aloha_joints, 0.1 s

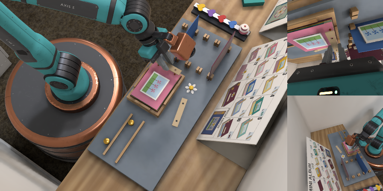R joints -1 -22 128 -17 48 33, 521 -43 109, 46 -21 -86, 41 91 0, 19. Base. Camera 584 -568 1140, -11 36 -93, 98 17 -5
[-0.011, -0.389, 2.233, -0.296, 0.831, 0.582, 0.17, 0.000, 0.000, 0.000]

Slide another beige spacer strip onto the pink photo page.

[-0.010, -0.386, 2.244, -0.299, 0.816, 0.586, 0.00, 0.000, 0.000, 0.000]
